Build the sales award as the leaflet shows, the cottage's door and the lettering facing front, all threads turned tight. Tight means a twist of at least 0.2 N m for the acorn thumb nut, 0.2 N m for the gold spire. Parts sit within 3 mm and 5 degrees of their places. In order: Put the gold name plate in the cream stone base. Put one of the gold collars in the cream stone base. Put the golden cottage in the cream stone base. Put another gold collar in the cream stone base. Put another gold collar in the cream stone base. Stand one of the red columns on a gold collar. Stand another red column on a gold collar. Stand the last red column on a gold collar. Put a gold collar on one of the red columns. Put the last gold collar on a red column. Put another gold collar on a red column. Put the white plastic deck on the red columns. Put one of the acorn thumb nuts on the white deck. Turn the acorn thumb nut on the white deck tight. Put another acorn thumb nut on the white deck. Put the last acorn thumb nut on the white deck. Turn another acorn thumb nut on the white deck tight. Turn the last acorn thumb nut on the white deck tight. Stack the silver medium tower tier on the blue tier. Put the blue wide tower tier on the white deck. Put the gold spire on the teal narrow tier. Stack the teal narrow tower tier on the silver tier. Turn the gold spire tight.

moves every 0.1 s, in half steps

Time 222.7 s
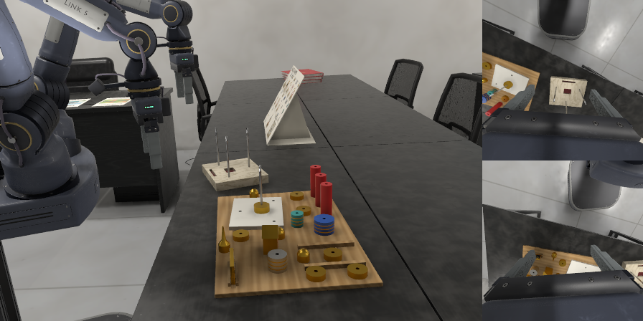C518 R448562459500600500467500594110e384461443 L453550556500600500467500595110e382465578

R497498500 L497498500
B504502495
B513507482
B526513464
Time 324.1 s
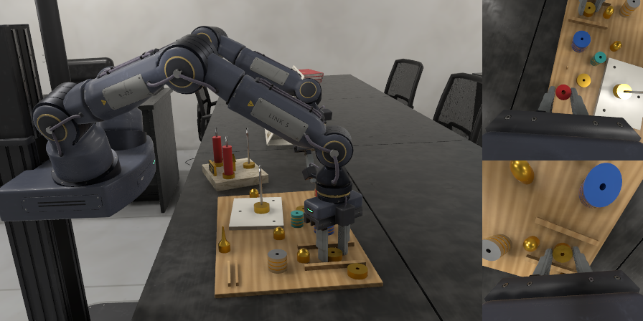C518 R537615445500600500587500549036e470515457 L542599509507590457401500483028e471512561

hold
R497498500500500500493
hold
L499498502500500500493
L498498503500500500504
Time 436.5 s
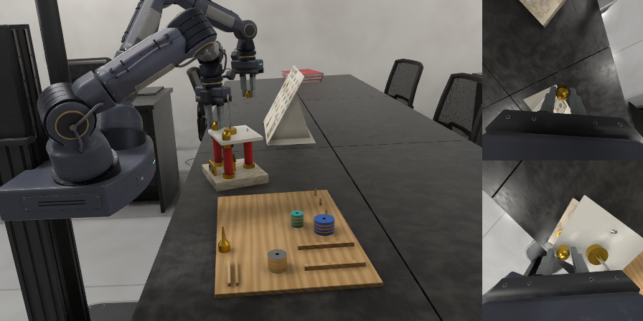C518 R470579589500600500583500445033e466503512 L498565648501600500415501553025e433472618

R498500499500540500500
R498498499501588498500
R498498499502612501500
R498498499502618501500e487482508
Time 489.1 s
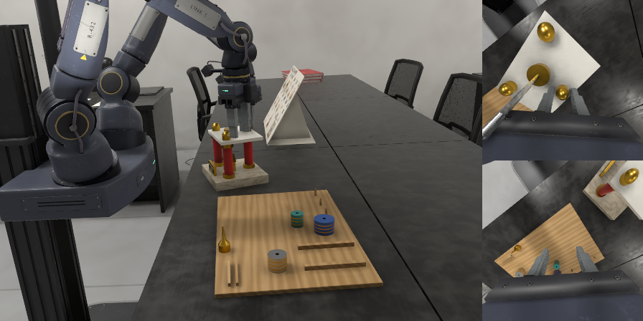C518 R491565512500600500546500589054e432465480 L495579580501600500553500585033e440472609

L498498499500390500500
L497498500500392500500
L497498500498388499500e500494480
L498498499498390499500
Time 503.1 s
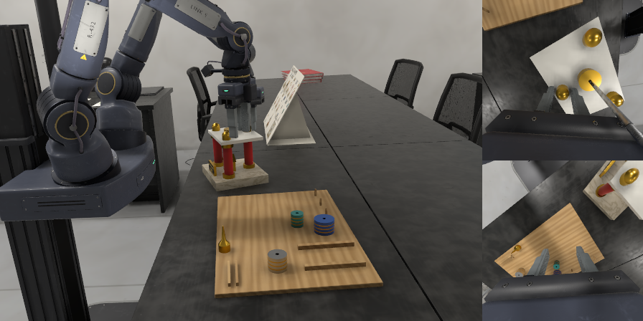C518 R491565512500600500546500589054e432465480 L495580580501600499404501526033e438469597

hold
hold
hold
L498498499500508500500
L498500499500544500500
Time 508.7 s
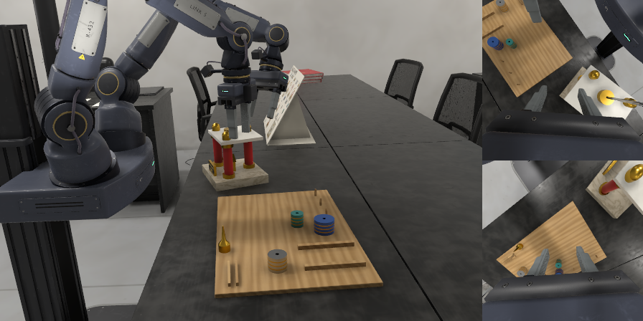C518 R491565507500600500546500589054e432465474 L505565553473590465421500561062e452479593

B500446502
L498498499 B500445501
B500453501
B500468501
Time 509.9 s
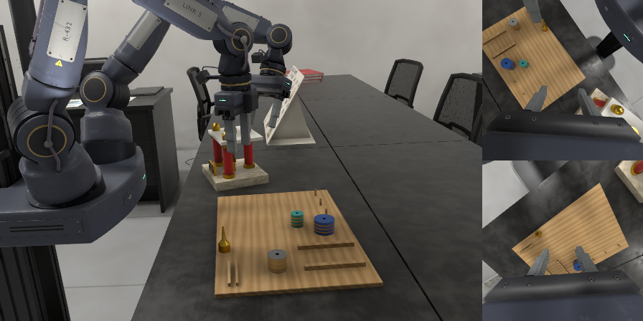C518 R491565481500600500546500589054e432465449 L504564527473590466421500561062e451479568

R502508487500492500500 L509510481500492500500
R507520473500484500500 L521522461500484500500
R515532456500472500500 L534538436500474500500
R519540447500464500500 L544548418500466500500
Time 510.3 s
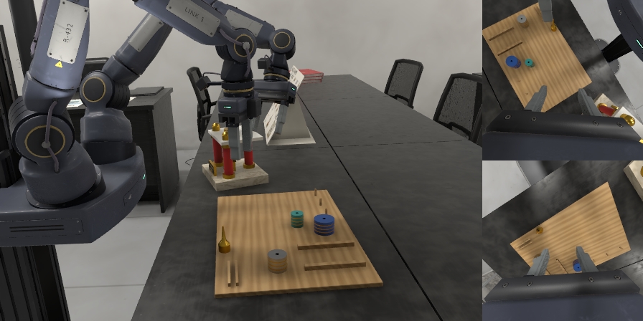C518 R493569476500600500536500593054e434466447 L509569520477590463415500552062e455482565

R522546439500460500500 L550554410500462500500
R521548436500460500500 L553554407500460497500
R520546438501460498500 L551554409500460497500
R521546436501460498500 L551554409500460497500
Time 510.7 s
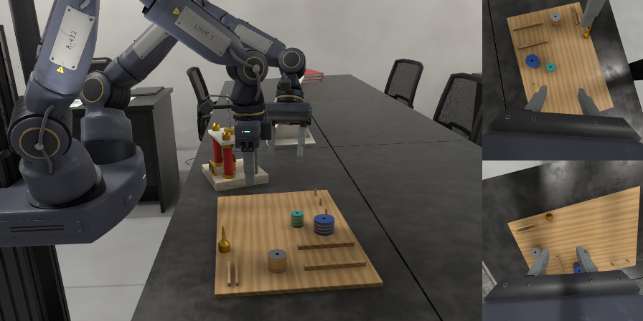C518 R498579463500600501508499600054e441471442 L520580502488590458404500527062e463490553

R522546439498460499500 L551554409500460500500
R523546438498460499500 L554554408500460500500
R522546439500460500500 L554554408500460497500
R520546438500460500500 L551552416500462497500
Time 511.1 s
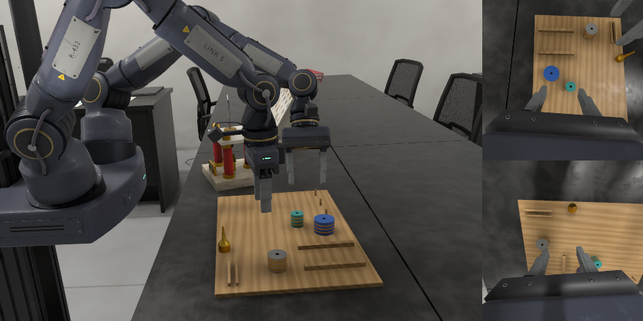C518 R503588451500600501480499598054e447477435 L531592483500590457400499500062e468501539

R520548438500458500500 L539546432500470497500
R521544441500462497500 L527534456498480499500
R517538453500470497500 L514518478498488499500
R510530470498478499500
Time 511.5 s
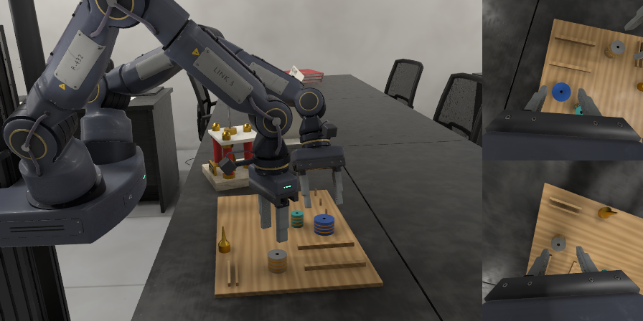C518 R507598438500600501455499589054e452484428 L537599472507590457401500484062e470511529

R505516486500488500500
hold
hold
hold
hold
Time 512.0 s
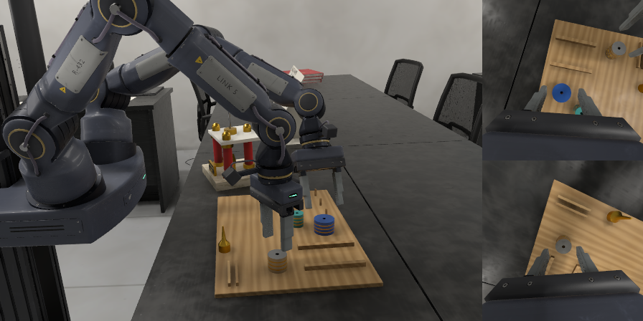C518 R508600436500600501450499587054e453486427 L537599472507590457401500483062e470511529

hold
hold
R499496504 L498498503
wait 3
R499512502 L499510504
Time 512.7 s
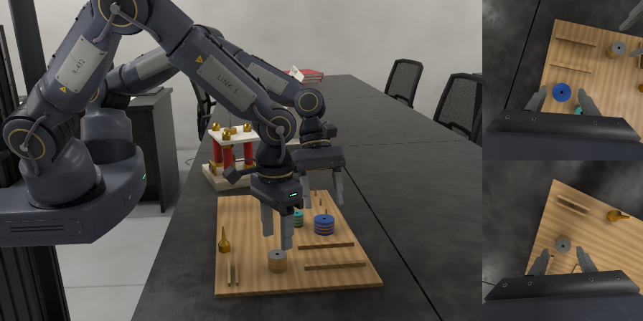C518 R508600437500600501450499587054e453486427 L537599473507590457401500483062e470511530

R498528503 L499526504
R498542506 L499540504
R498546506498500499500 L498544503
R499542504 L498542503
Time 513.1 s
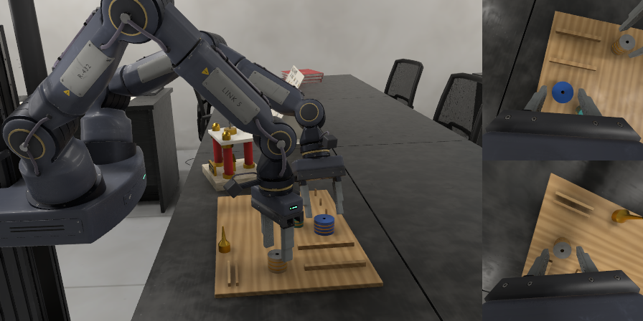C518 R508607437500600501450499587054e457490428 L538605473507590457401500483062e472515529

R499532504 L498532503
R499518502 L499516502
hold
hold
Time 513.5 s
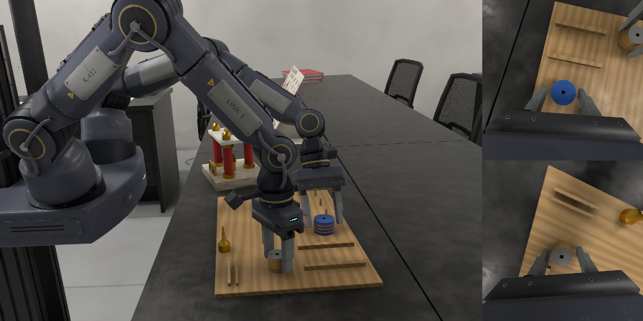C518 R509613438500600500451500587054e459493428 L537611473507590457401500483062e473518529

R499496502500500500493 L496498502500500500493
hold
R499498502 L499498502
R497498500500500500493
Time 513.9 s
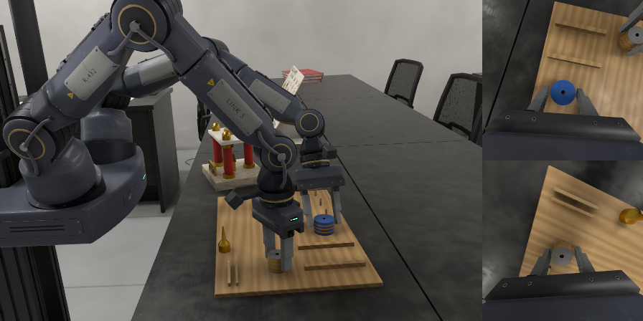C518 R509612438500600500451500587041e459493428 L537611473507590457401500483055e473518529

L499498502500500500493
R499498502500500500493
L498498503500500500493
R498498503500500500493
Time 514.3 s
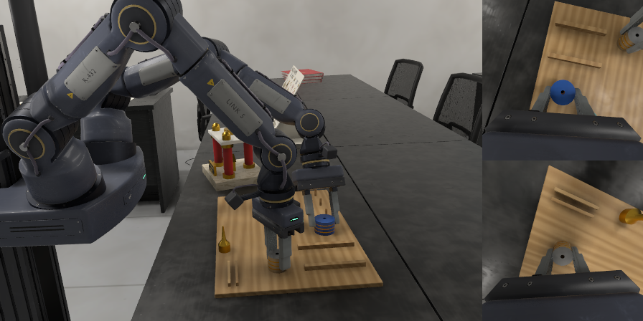C518 R509612438500600500451500587035e459493428 L537611473507590457401500483045e473518529

hold
L497498500
L497498500498500499493
L497498500500500500504
L499498502500500500500
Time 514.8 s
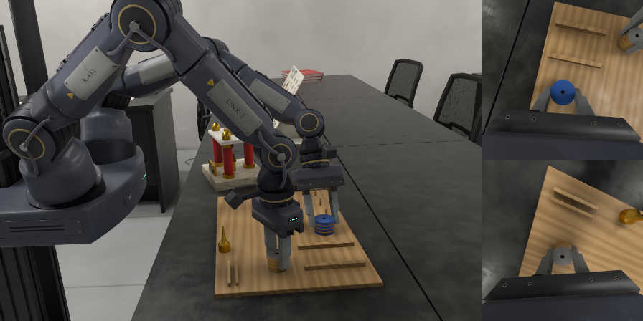C518 R508612438500600500450500587034e459493428 L537611473507590457401500483045e473518529

hold
hold
hold
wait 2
R496478505498504499500 L499476502
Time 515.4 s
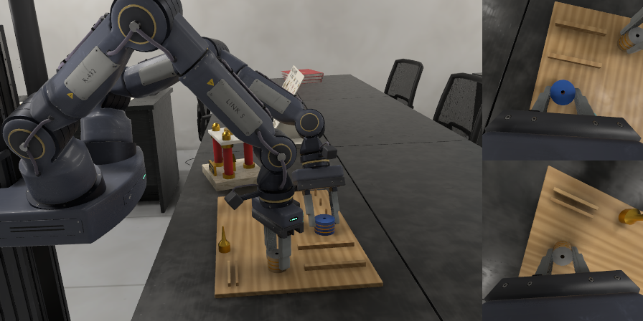C518 R508612438500600500451500587034e459493428 L537611473507590457401500483045e473518529

R493454513498508499500 L495452504500502500500
R485428534500520500500 L481426519500508500500
R477412552500532500500 L464416536500514500500
R474406563500538500500 L450414552500518500500
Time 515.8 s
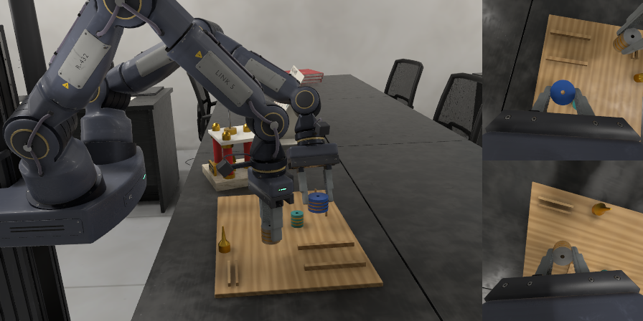C518 R505597445501600500466500594034e453484432 L533597478505590457401500490045e470507533

R475404566500540500500 L438420561500522500500
R474404563502542501500 L436424567500526500500
R473406564502540501500 L436426567500526500500
R473406564499540502500 L433426568499526502500
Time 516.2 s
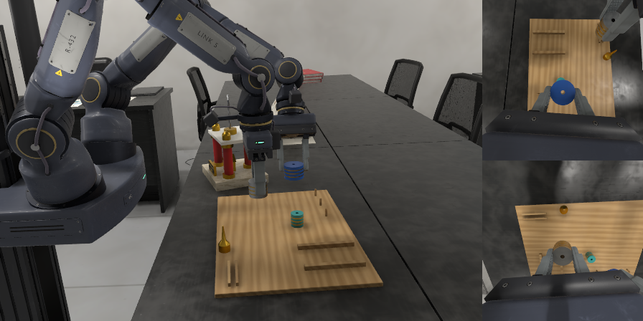C518 R501581456500600500490500600034e442472439 L522583489499590456400501505045e462490545

R473404564499542502500 L433426568500526503500
R476404564500542500500 L433426568502526501500
R474404563500542500500 L435424566502526501500
R473408562500540500500 L436426565500526500500
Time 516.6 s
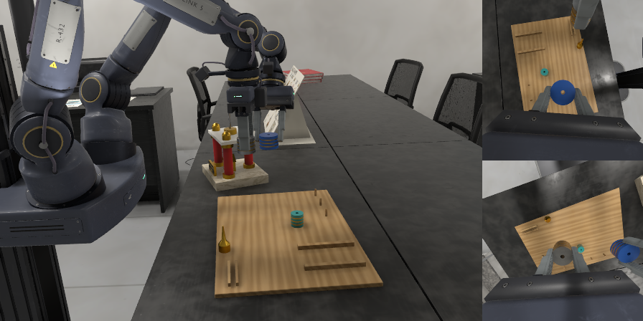C518 R495559471500600500523500597034e431466443 L507566504490590458403500525045e451478557

R474410560500538500500 L437426566500526500500
R479426549500530500500 L436428567502526501500
R486444537502524501500 L433426568500526503500
R491472519 L435428566500526503500
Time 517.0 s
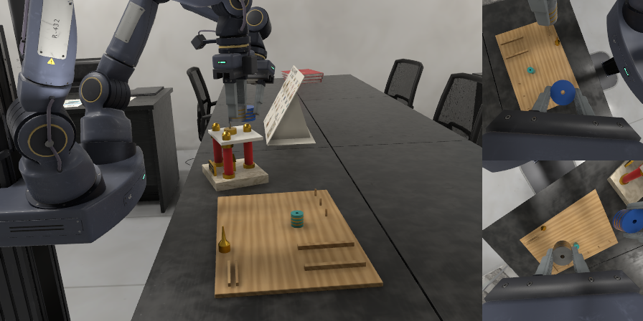C518 R492545480500600500543500590034e425463445 L494552517482590460409500541045e439469567

R495490506500504500500 L440430563502524501500
R497500500 L450440552500520500500
L462456539500516500500
L480476520
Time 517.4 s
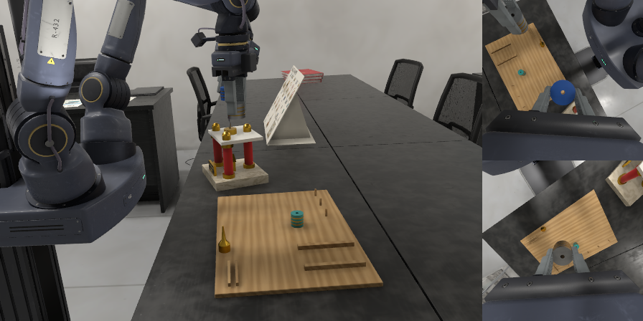C518 R491545480500600500543500590034e425462446 L485542526478590463415501552045e428465573

L493490507
hold
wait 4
R498500499 L500500497
hold
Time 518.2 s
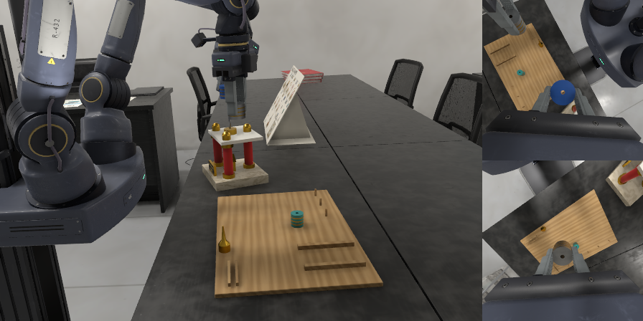C518 R491545480500600500543500590034e425462446 L485541527477590463415500553045e427465573

hold
R497498498
hold
B500504500
B500514500
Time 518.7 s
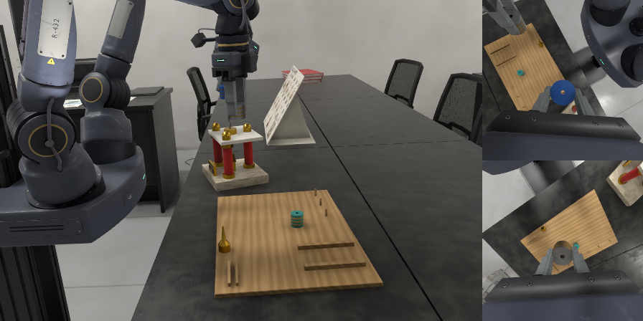C518 R491545480500600500543500590034e425462446 L485541527477590463415500553045e427465574

B500528500
B500542500
L497498508 B500554500
R498498506 B500561500
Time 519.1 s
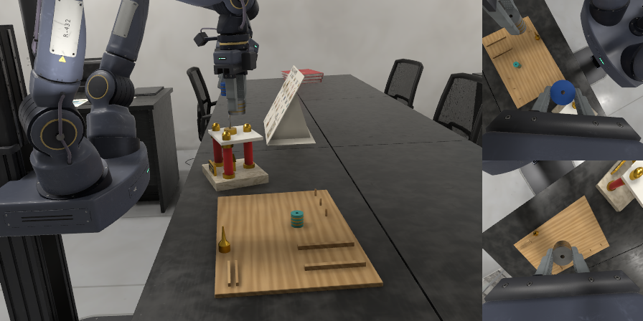C518 R491545492500600500543500590034e425462461 L485541539477590463415500553045e427465589

B500564500
B500561500
B499554500
B499543500
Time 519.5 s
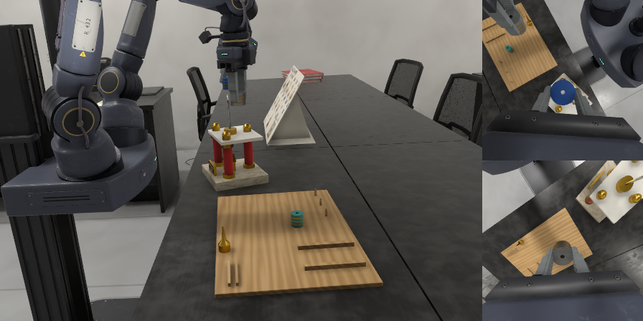C518 R491545518500600499543501590034e425462486 L485541566477590463415500553045e427465614

B500530500
B501514501
hold
hold
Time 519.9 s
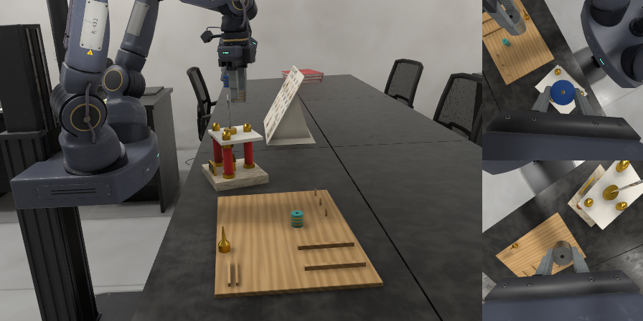C518 R492545529500600499543501590034e425462494 L485541576477590463415500553045e427465622

hold
hold
hold
hold
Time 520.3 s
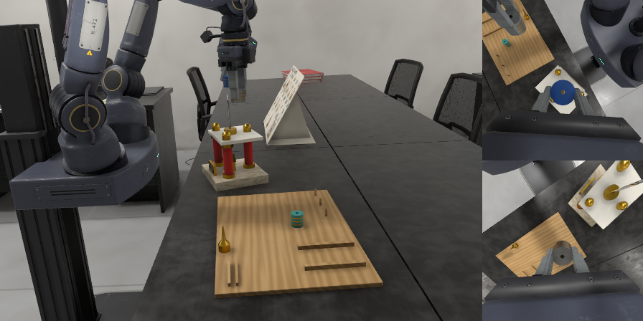C518 R491545528500600500543500590034e425462494 L485541576477590463415500553045e427465622

hold
L492490511
L485482524
L477476538
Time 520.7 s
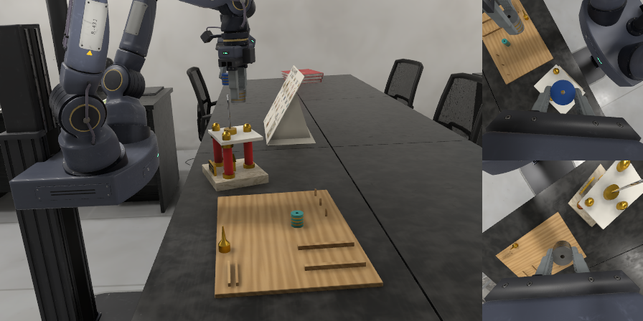C518 R492545528500600500543500590034e425462494 L484539578477590463415500553045e425464623

L473480544
L479500532
L491520513
L499518502
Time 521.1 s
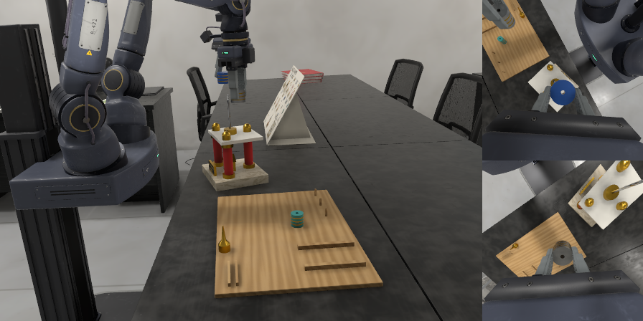C518 R491545528500600500543500590034e425462494 L480540584477590463415500553045e421463625

L498508499
hold
hold
hold
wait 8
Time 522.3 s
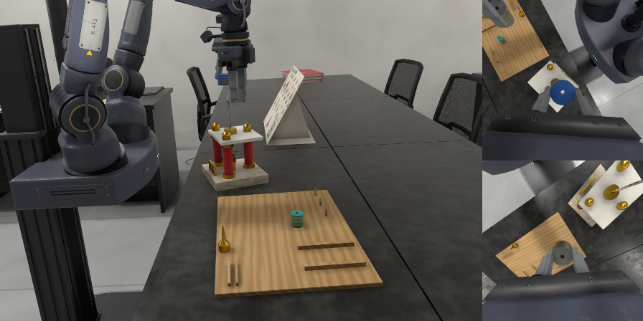C518 R491545528500600500543500590034e425462494 L480540584477590463415500553045e421464625

L503506482
L507514463
L507522456
L506528465
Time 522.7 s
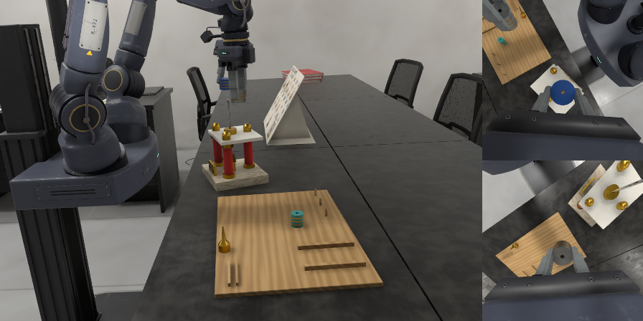C518 R492545528500600500543500590034e425462494 L482543578477590463415500553045e425464623

L501528478
L497524493
L497520500
L499522502
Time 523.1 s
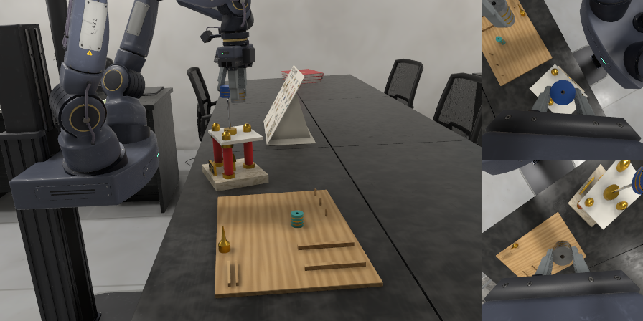C518 R491545528500600500543500590034e425462494 L482548576477590463415500553045e427465622

L500520500
L498518499
L497510500
hold
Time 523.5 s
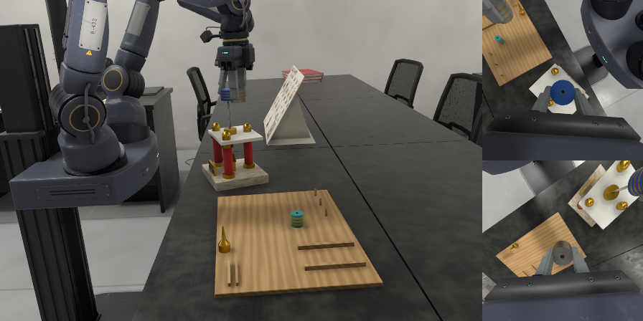C518 R491545528500600500543500590034e425462494 L482551576477590462415500553045e429465622

hold
L497506500
L497500500
hold
L496500499
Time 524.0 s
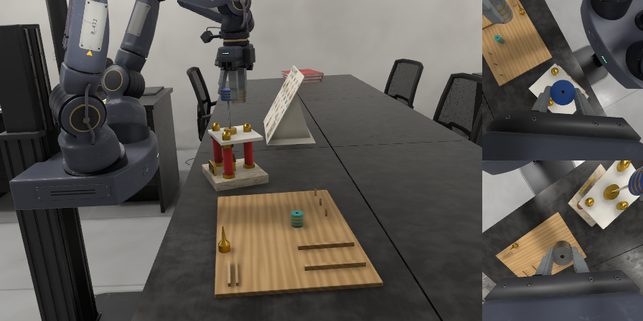C518 R492545528500600500543500590034e425463494 L482551576477590463415500553045e428465622

hold
L496502499
hold
L497500500
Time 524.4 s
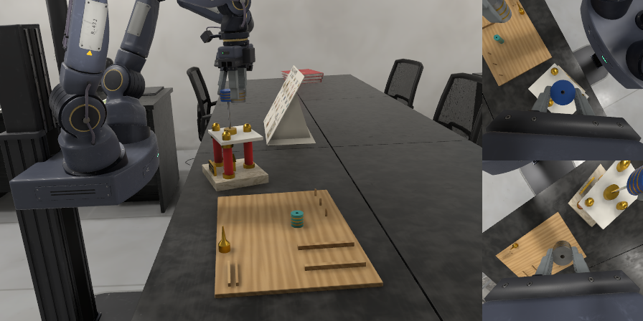C518 R491545528500600500543500590034e425463494 L482551576477590463415500553045e428465622

L498502499
L500504500
L500504500
hold
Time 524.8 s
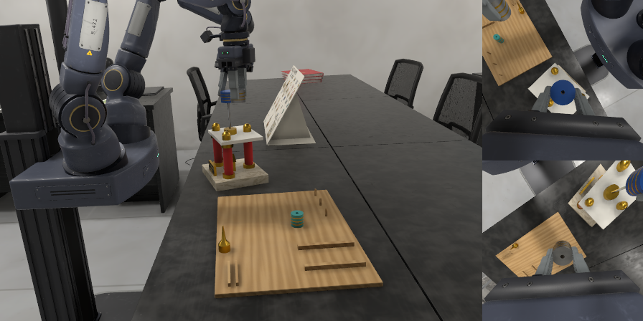C518 R491545528500600500543500590034e425462494 L482552576477590463415500553045e429465622

hold
hold
L498514499
L498534499
L499554502
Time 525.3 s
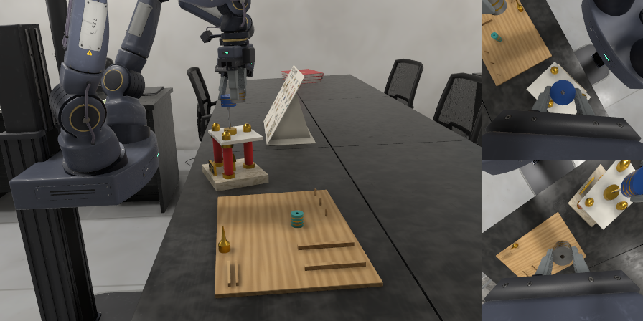C518 R491545528500600500543500590034e425462494 L482557576477590463415500553045e430466621

L499564502
L499568502
L498566499
L498550499
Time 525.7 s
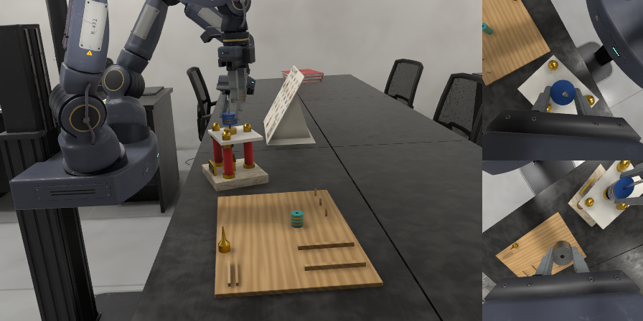C518 R491545528500600500543500590034e425462494 L482571576477590463415500553045e437469620

L498532499500500500513
L499514502
hold
hold
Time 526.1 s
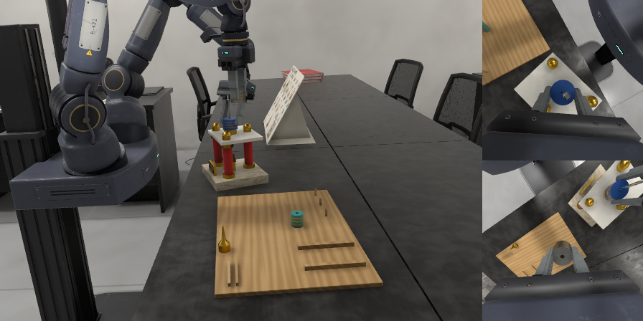C518 R491545528500600500543500590034e425462494 L482573576477590463415500553049e439471620

hold
hold
L498494499
L498476499
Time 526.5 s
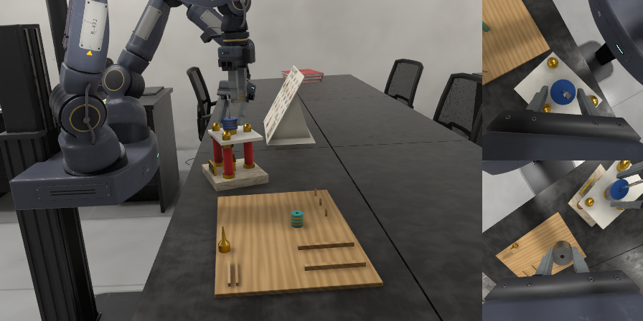C518 R491545528500600500543500590034e425462494 L482573576477590463415500553058e439471620

L499456502501500498493
L504442515504508491500
R498498503 L509444531508516486500
R495494521500508500500 L515464548511522481500
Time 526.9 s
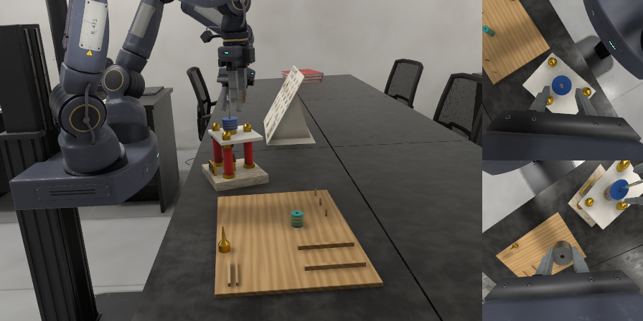C518 R491545529500600500543500590034e425462494 L484562580481593468419504559051e433467621

R490488545500516500500 L519486556514524478495
R483480574500524500500 L520500557515526476500
R479476596500532500500 L522500558516528475500
R477474607501536498500 L522500558516528475500
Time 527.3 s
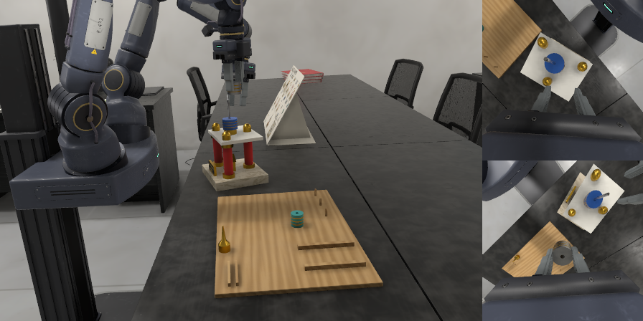C518 R488541545500600499559501581034e426462500 L488562592492598480433509574046e429466623

R477474610501538498500 L522498558516528475500
R477474610501538498500 L523500556516528475500
R480480602500534500500 L523498556514528473500
R485504568500522500500 L523498556513526475500
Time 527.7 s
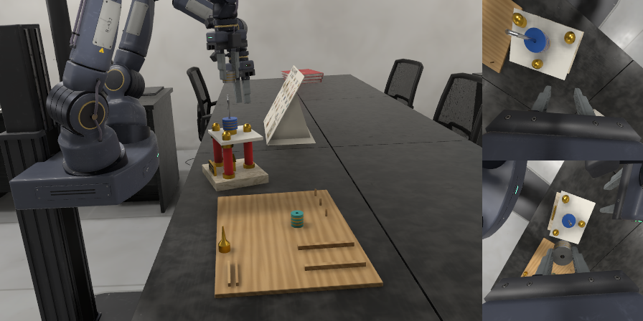C518 R484537566500600499577500564034e427463513 L493562604507599491451512586046e424465626

R492528529502510501500 L522496555515526476500
R498526503 L523496554516526475500
L522496551516528475500
L523496554516528475500
